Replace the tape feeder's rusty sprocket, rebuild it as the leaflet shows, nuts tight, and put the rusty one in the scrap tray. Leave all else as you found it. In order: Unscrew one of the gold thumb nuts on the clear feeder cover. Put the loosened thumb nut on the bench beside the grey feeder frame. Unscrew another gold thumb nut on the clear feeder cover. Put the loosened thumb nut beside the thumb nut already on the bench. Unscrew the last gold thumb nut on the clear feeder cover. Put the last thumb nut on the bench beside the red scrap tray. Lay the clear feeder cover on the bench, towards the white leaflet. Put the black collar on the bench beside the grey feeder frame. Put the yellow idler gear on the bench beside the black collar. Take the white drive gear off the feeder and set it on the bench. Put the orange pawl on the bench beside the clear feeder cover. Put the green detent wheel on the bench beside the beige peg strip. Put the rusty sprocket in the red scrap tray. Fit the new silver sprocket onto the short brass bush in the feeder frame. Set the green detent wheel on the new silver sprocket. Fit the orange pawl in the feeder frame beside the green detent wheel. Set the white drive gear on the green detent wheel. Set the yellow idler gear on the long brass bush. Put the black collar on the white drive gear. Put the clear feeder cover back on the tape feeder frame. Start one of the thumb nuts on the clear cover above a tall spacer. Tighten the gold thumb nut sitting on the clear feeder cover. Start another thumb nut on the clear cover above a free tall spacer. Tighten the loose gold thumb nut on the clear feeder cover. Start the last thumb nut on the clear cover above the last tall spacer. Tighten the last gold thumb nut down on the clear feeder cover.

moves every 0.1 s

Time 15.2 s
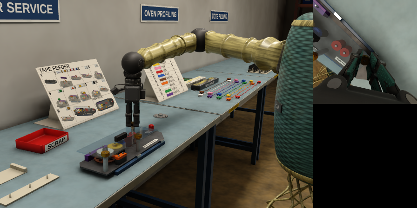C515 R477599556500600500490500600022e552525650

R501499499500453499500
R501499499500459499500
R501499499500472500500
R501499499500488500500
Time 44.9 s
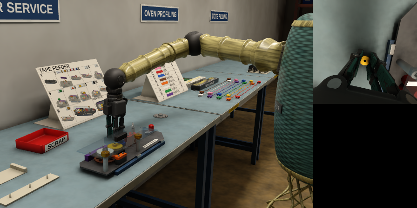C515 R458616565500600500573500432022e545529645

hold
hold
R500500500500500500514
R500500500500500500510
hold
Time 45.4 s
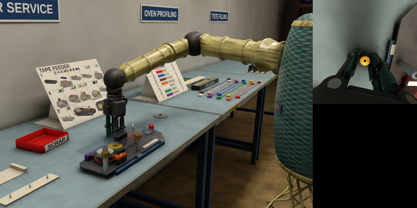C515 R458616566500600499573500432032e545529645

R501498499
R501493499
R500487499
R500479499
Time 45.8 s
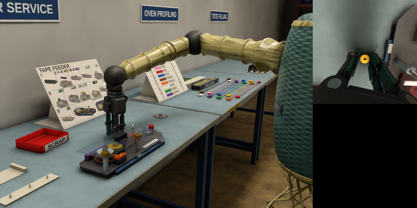C515 R458612565500600499573500432032e545528645

R500474499e502494501
R499471500
R500471500501501500500
R500471498501507500500
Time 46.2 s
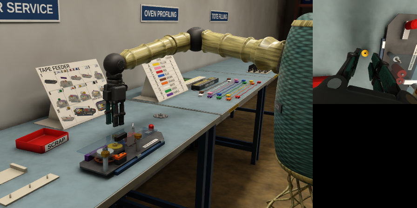C515 R458600565499600500572500430032e547524646

R502474495500515499500
R506480488500524499500
R511488481500531500500
R514493474500537500500e496495496
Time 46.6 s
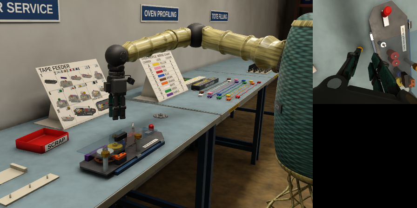C515 R462592560500600500539500408032e547519645

R516496470500541500500e493498494
R516497469500542500500
R516497470500542500500
R517497470500542500500
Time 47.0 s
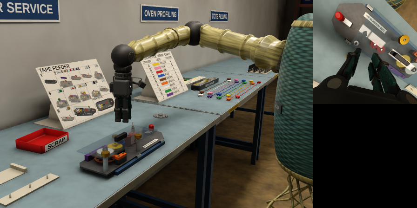C515 R470591547499600500476500403032e543517642

R517497469500542500500
R517497469500542500500e490494490
R516497470499542500500e489494488
R516497470499542500500e489493488
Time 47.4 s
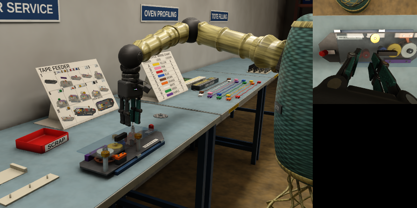C515 R477590534499600500423499437032e539513637

R516497470500540499500e488493488
R515498473500537499500
R512500478500532500500
R508505486500524500500
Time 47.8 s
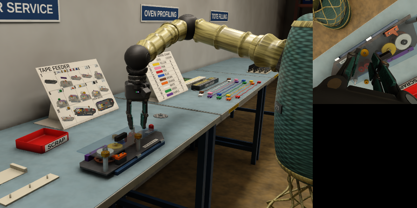C515 R484590523500600501401500484032e534510631

R504508493499517500500
R501506497499509500500
hold
R501499500
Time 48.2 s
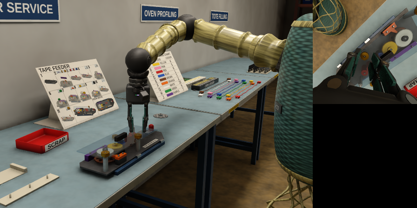C515 R484592522500600500400500495032e533510630

hold
hold
R500501500
R500503499
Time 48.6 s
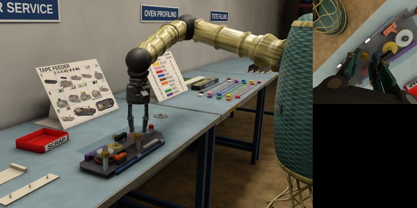C515 R485592522500600500400500495032e534510630

R500507499
R501511500
R501514500
R500512500
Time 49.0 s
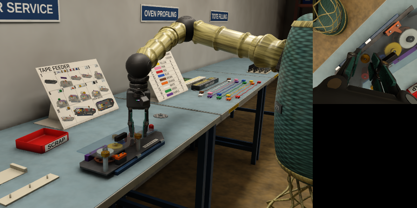C515 R485597522500600500400500495032e533512630

R500508499
R501504499
hold
hold
hold
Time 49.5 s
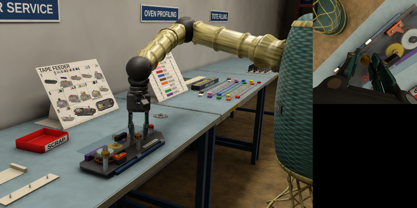C515 R485599522500600500400500495032e532513630

R500500500500484500478e500505501
R500500500500466500500
R500500500500456500500
R501500500500452500500e500505501
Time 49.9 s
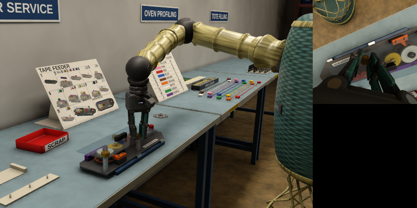C515 R484599522500600500411500454021e532514630

R501500500500450500500
R501500500500449500500
R501500500501448500500e499504500
R501500500501449500500
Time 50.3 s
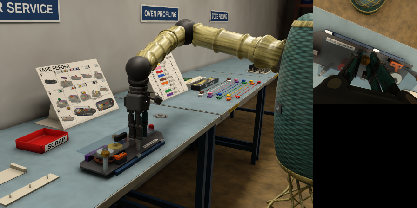C515 R485599522500600500468500405021e532516631

R501500500500449500500
R501500500500449500500e501505502
R501500500500449500500
R501500500500449500500
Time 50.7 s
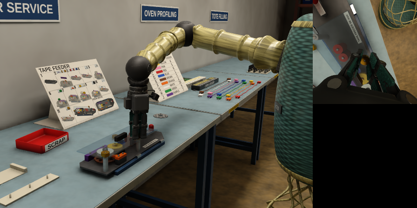C515 R485599522500600500543500410021e532517631

R501500500500448500500e499504499
R501500500500449500500
R501500500500449500500e499504499
R501500500500449500500
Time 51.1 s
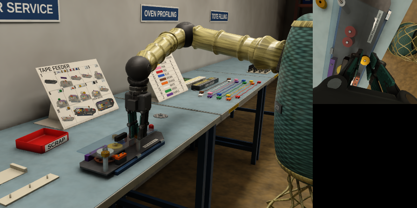C515 R484599522500600500594500466021e532519631

R501500500500449500500e500503500
R501500500500449500500
R501500500500449500500e499504499
R501500500500449500500
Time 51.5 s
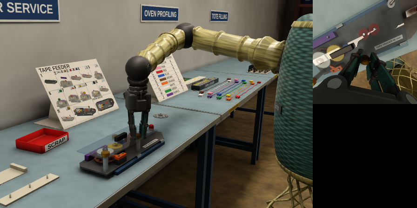C515 R484599522500600500591500542021e532520631

R501500500500449500500e499503499
R501500500500449500500
R501500500500449500500e501504502
R501500500500449500500
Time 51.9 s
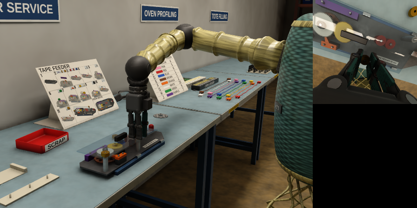C515 R484599522500600500535500594021e532521632

R501499500500449500500
R501499500500449500500e500504501
R501499500500449500500
R501499500500453500500
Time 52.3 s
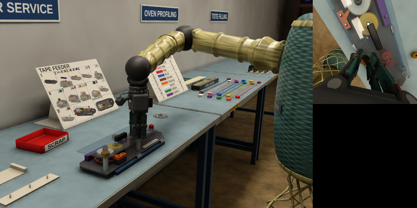C515 R484599522500600500459500591021e532522632

R501500500500459500500
R501500500500472500500
hold
R501500500500498500500
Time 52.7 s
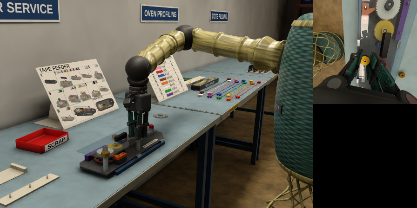C515 R484599522500600500426500567021e532522632

hold
R501500500500501500514e500504500
R501500500500512500510e500503500
R501500500500528500500
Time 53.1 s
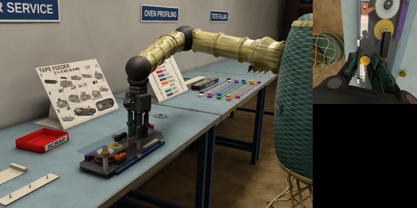C515 R485599522500600500430500572032e532523632

R500499499500540500500
R500499499500547500500e500500500
R500500500500551500500
R500500500500551500500
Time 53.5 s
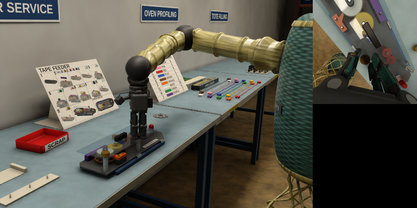C515 R485599522500600500491500600031e532522632

R500499499500551500500e499498498
R500499499500551500500
R500500500500551500500
R500500500500550500500e501498501
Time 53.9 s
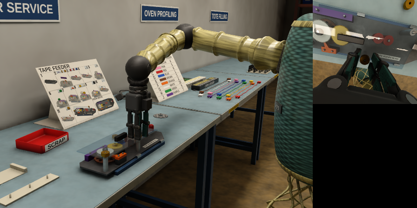C515 R485599522500600500564500577031e532520632

R501500499500550500500
R501500499500551500500
R500499500500551500500e501498501
R500500500500551500500
